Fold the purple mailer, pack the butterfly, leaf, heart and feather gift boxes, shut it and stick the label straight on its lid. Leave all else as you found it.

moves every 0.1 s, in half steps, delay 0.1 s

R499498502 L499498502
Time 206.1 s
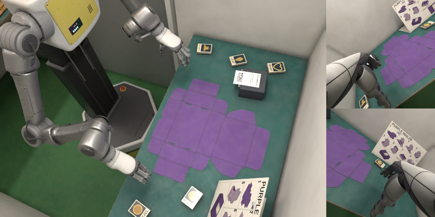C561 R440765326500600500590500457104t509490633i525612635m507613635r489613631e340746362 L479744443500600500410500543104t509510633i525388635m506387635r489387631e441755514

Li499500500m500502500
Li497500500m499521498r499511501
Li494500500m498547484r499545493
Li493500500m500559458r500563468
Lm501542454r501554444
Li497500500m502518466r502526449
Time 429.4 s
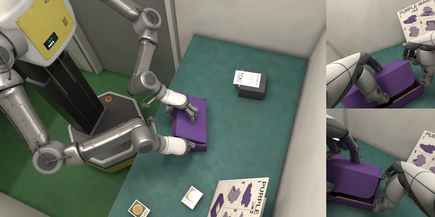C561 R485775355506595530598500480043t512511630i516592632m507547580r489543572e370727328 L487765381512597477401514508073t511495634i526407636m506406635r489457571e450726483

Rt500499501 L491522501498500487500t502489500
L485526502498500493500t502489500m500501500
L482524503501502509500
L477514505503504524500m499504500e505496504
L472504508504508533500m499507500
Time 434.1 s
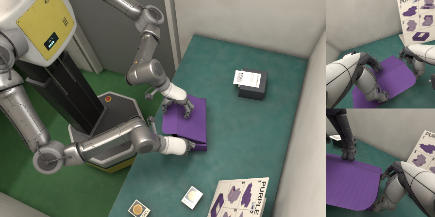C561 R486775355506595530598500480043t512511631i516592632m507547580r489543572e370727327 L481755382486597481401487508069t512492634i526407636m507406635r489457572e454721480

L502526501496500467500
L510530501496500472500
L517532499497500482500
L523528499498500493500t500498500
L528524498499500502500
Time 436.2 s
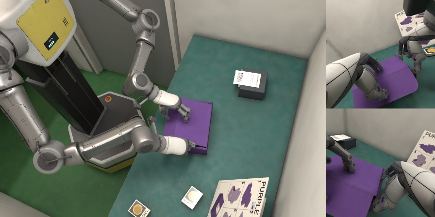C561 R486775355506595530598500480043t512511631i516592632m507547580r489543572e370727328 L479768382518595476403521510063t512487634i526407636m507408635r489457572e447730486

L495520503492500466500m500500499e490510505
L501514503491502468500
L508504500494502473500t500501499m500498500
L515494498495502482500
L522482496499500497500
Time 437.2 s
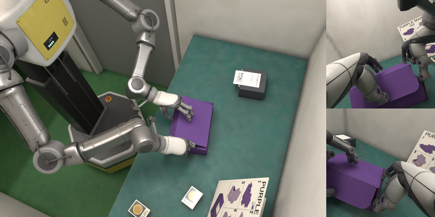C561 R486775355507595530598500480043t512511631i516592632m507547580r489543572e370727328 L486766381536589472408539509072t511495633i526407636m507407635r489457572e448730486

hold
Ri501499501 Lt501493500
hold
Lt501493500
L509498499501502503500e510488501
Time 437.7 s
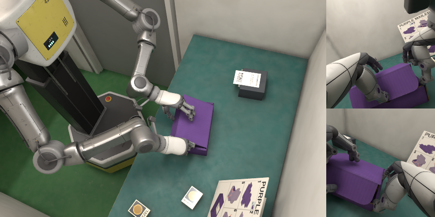C561 R486775355507595530598499479043t512510631i516591633m507547580r489543572e370727328 L487765381533590473408537509069t512492634i526407636m507407635r489457572e448729486

L518494497500506506500e516482501
L525494495500504506500e515484498
L525496495502502507500
Ri500499500 L525500495503500509500r500499500
Ri500499499 L526506496503498511500
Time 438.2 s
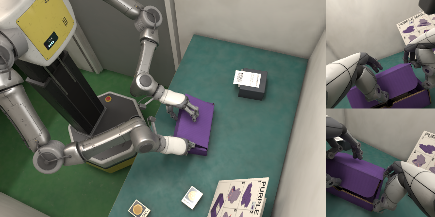C561 R486775355507595530598499479042t512511631i516591633m507547580r489543572e370727328 L490764380528592473406532512069t512492634i526407636m507407635r489457571e452725486

L522512496502500513500
Ri501499499 L518516497502500513500t501493501
L511510499501500509500t501493501
Ri501500500 Lt501493501
hold
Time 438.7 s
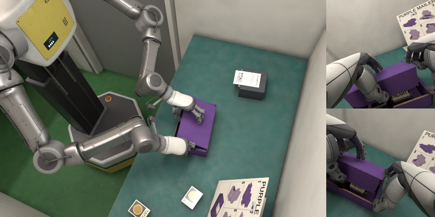C561 R486775355506595530598500479042t512511631i516590631m507547580r489543572e370727328 L495766379517595475403521513070t511493634i526407636m507407635r489456571e453723484

Rt499496500 Lt501492500
Ri501500501 L502504501
L502510501501498503500
L504516501502498507500
Ri502501501 L506520500501500509500
L506522500502500507500
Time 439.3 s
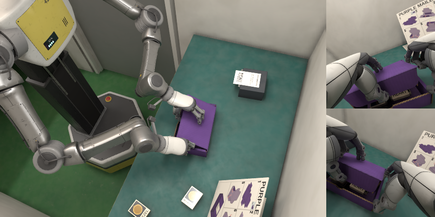C561 R486775355507595530598499479042t512510630i516590632m507547580r489543572e370728328 L495768379514596476402518513069t512492634i526407636m507407635r489456571e453723483

L504524501502500507500
Ri502501500 L499526502t502490500e499500496
Rt499496501 L499524502m499504502
Lt502489499m499507502
L501520503m498508502
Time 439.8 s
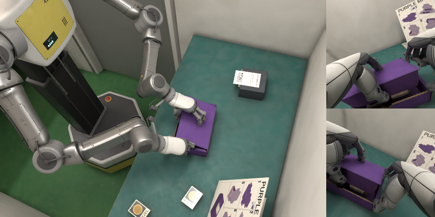C561 R485775355508595530598499479042t512511630i516591632m507547580r489543572e370728328 L495770379512596477402516513074t511494634i526407636m508401634r489456571e453723483

Lt502489499m498510502
R497516501i501501500 L501518503501498509500t502488500m498511502
R497506497t499495501 Lm498512502
R496496492 Lm498513502
R497486484 Lt502487500m497513502
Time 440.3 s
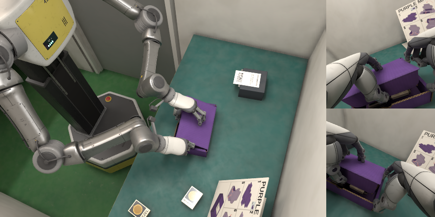C561 R485775354507595530598500479044t512509631i517591632m507547580r489543572e370727327 L495770379512596477402516513074t511495633i526407636m508402635r489456571e453723483

R496478480t500499500 Lt502485500m498513502
R496482486t500502500i499500500 Lm498514501
Rt501503499 Lt502485500m498516501
Ri499499500 Lm498517500
Lm498518499
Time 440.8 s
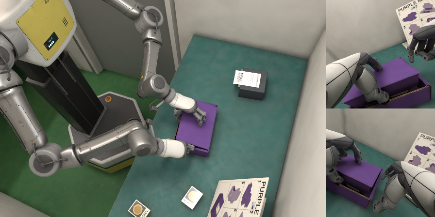C561 R485771351508595530598498480044t512510631i516592632m507547580r489543572e369725325 L495770379513596477402516513073t511493634i526407636m507401637r489456571e453723483

Rt500501500 Lm498519499
Lt502485499m498520498
hold
Lt503484499m498521498
L499514504m498521498
R502500501 Lt503481500
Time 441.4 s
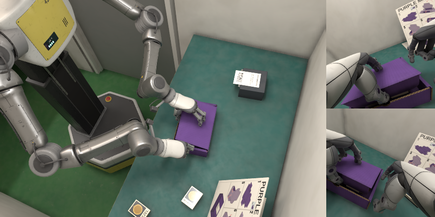C561 R485772351508595530598498480042t512511631i516591632m507547580r489543572e369725325 L495771379512596477402516513074t511495634i526407636m507403636r489456571e453723483

Lm498521498
R499500502 Lt503480499m498522497
Lt503482500i500497500m498519498
L496514505501500509500t503481500
L494512505501500511500t503483500i500496500m498517498
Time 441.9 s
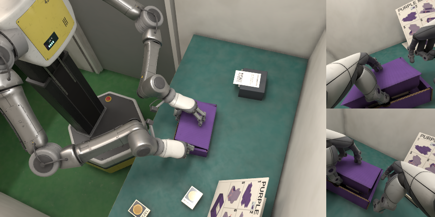C561 R485772351508595530598498480042t512511631i516591632m507547580r489543572e369725325 L495771379512597477402516513075t511496634i526405636m507404635r489456571e453723483

L494512505501498511500m498516499
L494514505501498511500t503484500i500497500m498514499
L492512504502498513500t502485501i500497500m498513500
L492512504m498513500
L492514504501498511500t502489501i500496500m498510501
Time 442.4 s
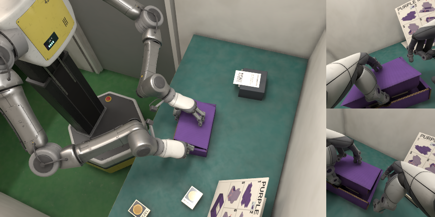C561 R485772351508595530598498480042t512511631i516591632m507547580r489543572e369725325 L494770379509597478402512513078t511495634i526400636m507403635r489456571e453723483

L492514504500498513500t502488501i500499500m498511501
L492512504t501493501i500496500m498507502
L492510504503498511500i500499500m498509501
L492512504503498511500t500498501i500496500m498505502
L494512505500498513500t500500501i500496500m498503501
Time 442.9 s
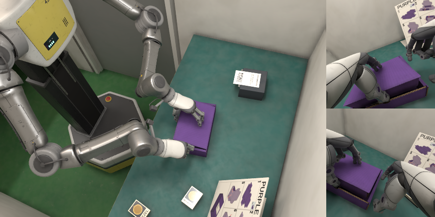C561 R485772351508595530598498480042t512511631i516591632m507547580r489543572e369725325 L493771379507597478401510513081t511496635i526396636m506400636r489456571e453723483

L496512505502498515500t500500501m499502501
L498510506502500515500t500501500m499501500
L499508504502500513500m499500501
L499508504503498511500t500502499m499499500
Lt499505499m500498500
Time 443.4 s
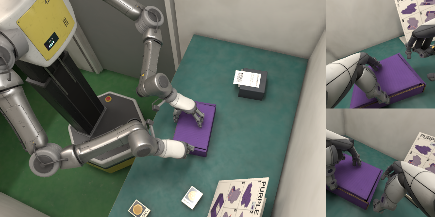C561 R485772351508595530598498480042t512511631i516591632m507547580r489543572e368726325 L492772379498598479401501513087t510499635i526392636m506398636r489456571e453723482

Lt499505499m500497500
L497500503499500502500t499504499m500496500
Lm500496500
R502496501t501503497i500497497 L499492504m501497499
R503492497500502500500t500504500i500496500r500500499 L500472506t500495501i499502500m501500499r500500499
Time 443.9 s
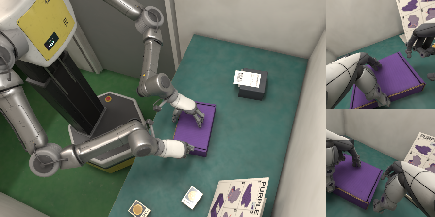C561 R485772351508595530598498480042t512511631i516591632m507547580r489543572e369725325 L491773380495598480401498512095t510505634i526392636m506395636r489456571e453722482

R502488494t500500499i500500499r499500500 L503452511499500497500t500486502i499507501m501508499r500500497e518482510
R502488494503504499500t501502497i500498497r499500500 L505442523499500489500t501472501i499513502m500515499e521478519
R502488492t501503495i500497495r500500501 L509446530500500481500t500502499i500500499m500501500r500500501e517486526
R502488492t501504495i500496495r501500500 L515464534501502471500t499507498i501499499m500499500
R504488493500504500500t501503496i500496496 L516484536501502463500t499509498i501500498m500499500
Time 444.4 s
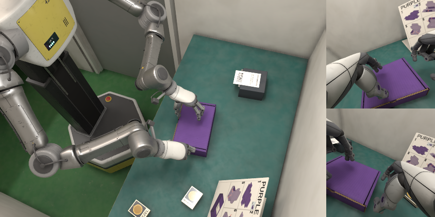C561 R486770349509595531597498477035t513515627i516586628m507547580r489543571e369725324 L493761383502598479401505512066t512486636i525402637m507405635r489456569e457719486

R504488493t501502497i501496497 L516494536501500458500i500507500m500505500
R504486495502504501500t501505498i501496498 L518498537501500458500t501495500i500510500m500505500
R502486492t501508499i500496499 L518498535501502458500t501495500i500505500m500505500e499506531
R502486492501502498500t501509500i500495500 L518498537499502456500t501493500i500506500m500505500e499504529
R504486493501504498500t501507500i500496500 L518498537499502456500t501496500i500505500m500505500
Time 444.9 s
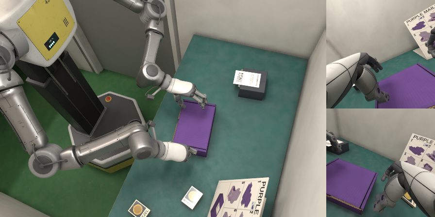C561 R487767346509594532597499475024t515523622i517579623m507547580r490543571e370723323 L501758393541589480411544514068t512492634i526407635m507407635r489456571e456721497

R504488493t501506500i501496500 L518500537501500458500t501494500i500507500m500505500
R504488493502504501500i501495500 L520500536501500458500m500505500
R502490494t501504500 L520502536499502456500t501493500i500505500m500507500e499502516
Ri500496500 L520502536499502456500t501492500i500505500m500505500
Ri500499500 L516500530501502465500t501496500i500505500m500505500
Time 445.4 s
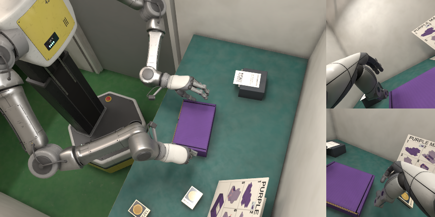C561 R489764344511594533596499472013t516530622i518573623m507547580r490543571e370722323 L506757402569569480432572514054t513485634i526415635m507415635r489456571e456723502

Rt500505499i500496499m500500498r500500498 L507498517t501497500i500505500m500505500
Rt500500501i500498500m500500501r499500500 L500498506499500496500t500497500
Rt500502500i500497500m500501500 Lm500502500
Rt500498501i500500501m500500501r500500501 Lt500495499i500503499m500502499r500500499
Rt500498500 Lt500501500i500501500m500500501r500501500
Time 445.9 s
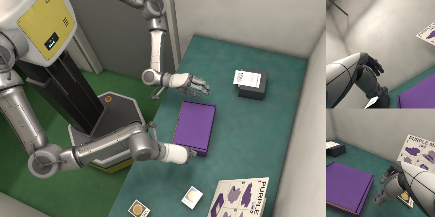C561 R489764344511594533596499472009t517534622i518570623m507547580r489543571e370722323 L509757405579557479445582515039t514477634i526422635m507422635r489456571e455723504

L499498502t500499500m500501500
R499496504 Lt500495500i500503500m500503500r500500499
Lt500501500i500499500m500500499r500499500
R497496501 Lt500501500i500499500m500499500
Lr500500501
hold
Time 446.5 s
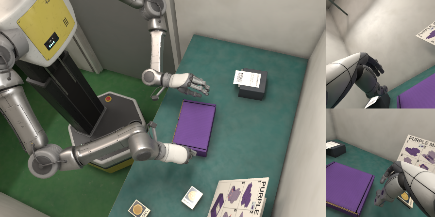C561 R489764344511594533596499472011t517532622i518570624m507547580r489543571e370722323 L509757405579557479445582515038t514477634i526422635m507423635r489456571e455723504

hold
L501496503
L506492500496502501500e494508500
L513486498492504500500e483520507
L521482498488504498500e474530511
L532480506486506498500e464538516
L543484522487506496500e455546524
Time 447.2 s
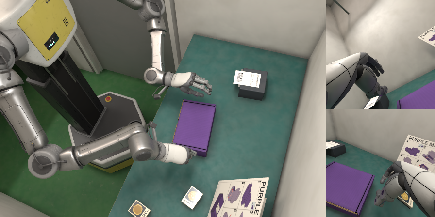C561 R489764344511594533596499472011t517532622i518570624m507547580r489543571e370722323 L513754404579555474445583511038t514477634i526422635m507422635r489456571e450729506

L551492543491504495500e449548528
L557506564495500494500e445546529
L560520582501498496500e442544530
L556536595507496498500e442540530
L546546600510496501500e447534529
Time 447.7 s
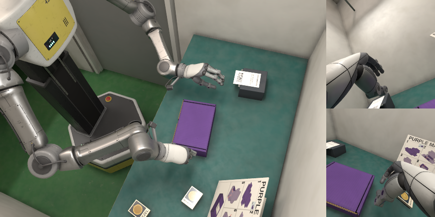C561 R489764344511594533596499472011t517532622i518570624m507547580r489543571e370722323 L527754416580552470448585508038t514477634i526422635m507422635r489456571e438739513

L537550597511496504500e452526525
L524544583511496504500e463520518
L514532561508496502500e476512511
L506516533504496501500e491506503
L500504513502498501500e499502497
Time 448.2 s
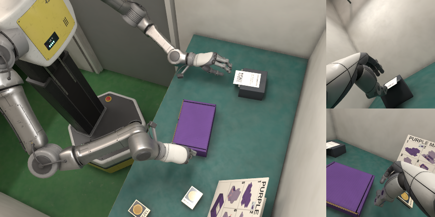C561 R489764344511594533596499472011t517532622i518570624m507547580r489543571e370722323 L536766439579557478445582514038t514477634i526422635m507422635r489456571e426746520

hold
hold
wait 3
L498498499
L496496499
hold
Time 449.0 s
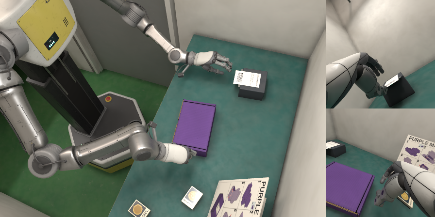C561 R489764344511594533596499472011t517532622i518570624m507547580r489543571e370722323 L536767441579557480444582515038t514477634i526422635m507422635r489456571e425746520

hold
hold
L502510501t500498500i500503500m500502500
L504522499t500496500i500502500
L504528499t501484497i499507499m500507498r500500498
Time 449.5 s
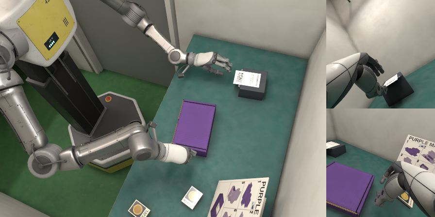C561 R489764344511594533596499472011t517532622i518570624m507547580r489543571e370722323 L536770440579557480445582515035t514475634i526424635m507424635r489456571e426746519

L502526501t500499500i500502500m500502500r500501500
L500514500t500499501i500503501m500503501r500500501
Lt500494499i500504499m500504499r500500499
L497498501t500502501i500501500m500500501r500499500
Lt500499500i500501500m500501500
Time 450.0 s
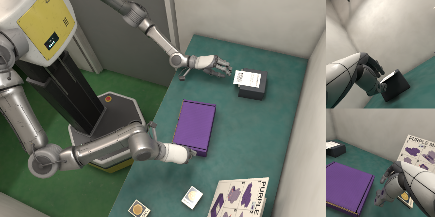C561 R489764344511594533596499472011t517532622i518570624m507547580r489543571e370722323 L537773440579557480445582515021t516467633i525430635m507429634r489456571e427745518

L502500501t499505501i500498501m500498501r500500501
L520506496i500499500
L537510490500498500500t500501500
L538508491
L530504493
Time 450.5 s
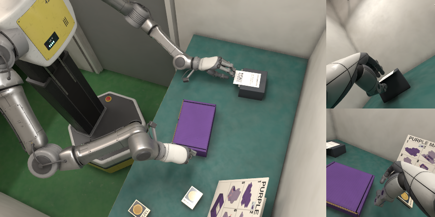C561 R489764344511594533596499472011t517532622i518570624m507547580r489543571e370722323 L543775439580557480445582514027t515471634i525428635m507428635r489456571e433743514

L525500495
L520498496
L513496498
hold
hold
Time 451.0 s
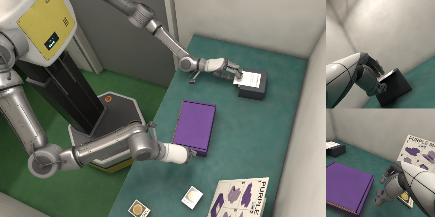C561 R489764344511594533596499472011t517532622i518570624m507547580r489543571e370722323 L548776438580557480444582514027t515471634i525428635m507428635r489456571e437740511

Lt500499500i500501500m500502500
Lt501496500i500504500m500505500
Lm500505500
Lt501496500i500504500m500505500
Lt500497500i500505500m500505500
Lt500497500m500505500
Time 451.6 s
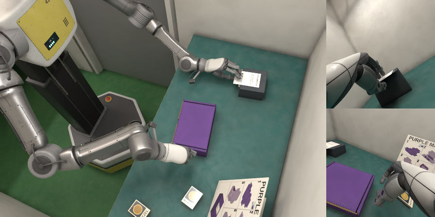C561 R489764344511594533596499472011t517532622i518570624m507547580r489543571e370722323 L548776438579557480444582514017t516466634i525432635m507433635r489456571e437740511

Lt500497500i500505500m500505500
Lt500497500i500505500m500505500
Lt500497501i500505500m500505500
Lt500497501i500505500m500505500
Lt501496500i500505500m500500499
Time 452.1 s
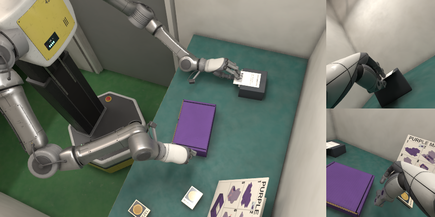C561 R489764344511594533596499472011t517532622i518570624m507547580r489543571e370722323 L548776438580557480444582514005t516462635i525441636m507441636r489456571e437740511

Lt501494500i500505500m500500499
Lt501493499i500501499
Lt501493499
Lt501494498i499505498m500502499
Lt501491497i498508498m500504498r500500498
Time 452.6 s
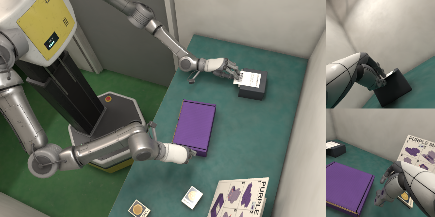C561 R489764344511594533596499472011t517532622i518570624m507547580r489543571e370722323 L548776438580557480444582514003t517460635i526441636m507440635r489456571e437740511

Lt501492497r500500497
Lt501492497r500500497
Lt501492497i499506498r500500497
Lt501491497i499506498r500500497
Lt501489497i499507498m499504499r500500497
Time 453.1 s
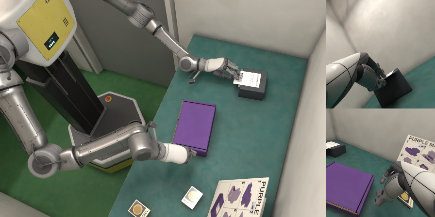C561 R489764344511594533596499472011t517532622i518570624m507547580r489543571e370722323 L548775438580557480445582514001t517459634i526443636m507441635r489456567e437740511

Lt501488496r500500497
L497494501t501487496i498508497m499505498r500499497
L496488501t501488496r500499497
L493482502t501489496m500504498
L489476503t500490497r500499498
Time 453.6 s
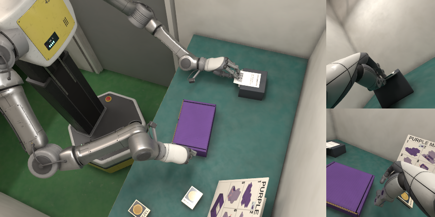C561 R489764344511594533596499472011t517532622i518570624m507547580r489543571e370722323 L548774438580557480444582514000t517457634i526443636m506443634r489455563e437740511

L484474503t500491497
L486470504t500492497
L486468504t499492497m500504498r499499499
L484466505t499492497
L482462505t499492497
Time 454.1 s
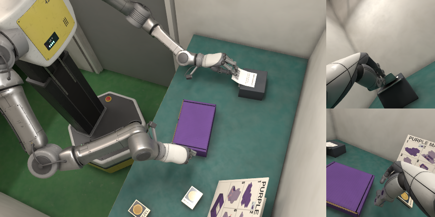C561 R489764344511594533596499472011t517532622i518570624m507547580r489543571e370722323 L545767438579558480444582514000t518456634i526444636m507443634r489454561e433743514

L480460504t499492497
L480454504t499492497
L479450506t499492497
L481446507t499492498
L482444505t499492498
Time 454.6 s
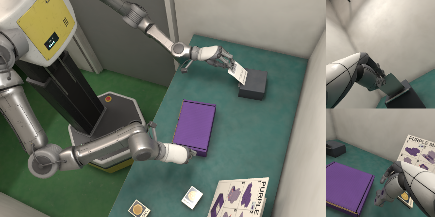C561 R489764344511594533596499472011t517532622i518570624m507547580r489543571e370722323 L540755440579558480444582514000t517456633i526444636m507443634r488454560e427746517

L486438504t499492498
L489438503t499492497
L493460502t499492497
Lt498492497
Lt498492497
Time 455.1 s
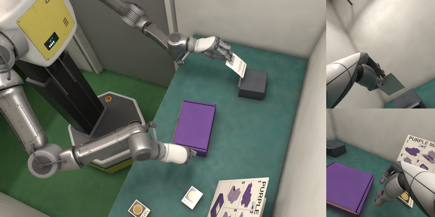C561 R489764344511594533596499472011t517532622i518570624m507547580r489543571e370722323 L537743440579558480444582514000t517456634i526444636m507443634r488454560e425747518

Lt498492497
L495496496t498492497
L477496466499498504500t498492497e501504475
L460498435498496506500t498492498e495510448
L449498417498496508500t498492498e488514431
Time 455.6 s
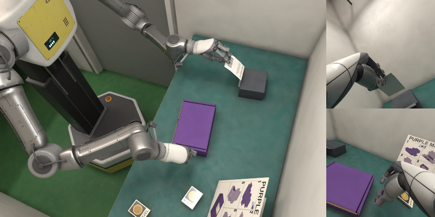C561 R489764344511594533596499472011t517532622i518570624m507547580r489543571e370722323 L533743433578559481442581513000t517456634i526445635m507443634r488454560e425748513

L447498414498496508500t498492497e485512426
L449498417498496508500t498492497e491506428
L450498419498496508500t498492497e512494443
L450498419498496508500t497492497e535480456
L450498419500496508500t497492497e544472459
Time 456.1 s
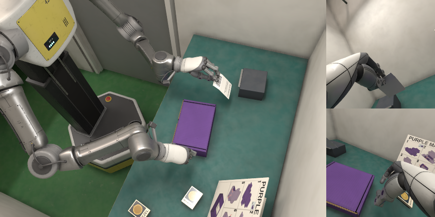C561 R489764344511594533596499472011t517532622i518570624m507547580r489543571e370722323 L521743413575564482437577509000t517456634i526445635m507443634r488454560e423749499

L450498419499496510500t497492497e543470451
L450498419497496510500t497492497e520480437
L450498419498496508500t497492497e497488424
L451500422498498508500t497492497
L455506429500498508500t497492497
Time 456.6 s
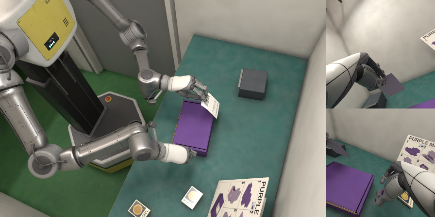C561 R489764343511594533596499472011t517532622i518570624m507547580r489543571e370722323 L507744388571569484431572505000t517457634i526445635m507443634r488454560e428744481

L460512435t497492498
L464520442499500502500t497492498e491486449
L468526454t497492497i498505498e507482464
L482516476t496492497e512484481
Lt496492497e507492492
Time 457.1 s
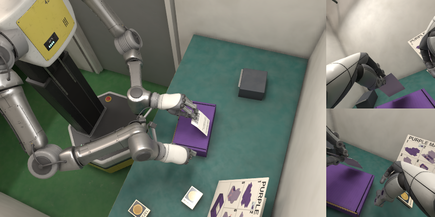C561 R489764343511594533596499472011t517532622i518570624m507547580r489543571e370722323 L498749374569570485429571504000t517456634i525444635m507443634r488454560e426741469

Lt496492497i499506498
Lt496492497
Lt496492497
Lt496492497
L499498504t496492497
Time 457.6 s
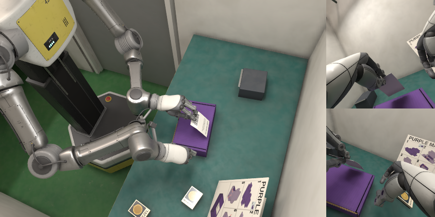C561 R489764344511594533596499472011t517532622i518570624m507547580r489543571e370722323 L498749374569571484429570504000t517457634i526445636m507443634r488454560e426740469

Lt496492497
L501498504t496492497
Lt496492497i499505498
L499498504t496492497
Lt496492497
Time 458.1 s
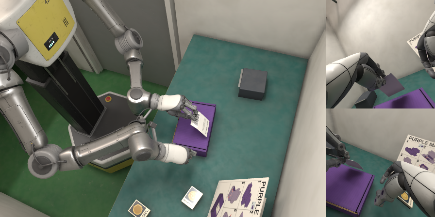C561 R489764344511594533596499472011t517532622i518570624m507547580r489543571e370722323 L499749374569571484429570504000t517457634i526445635m507443634r488454560e426741469

L497504503t496492497
L497516501504504499500t496492497i498504498
L497522501t496492497
L499520504503502499500t496492497
L497516503t496492498i499505498
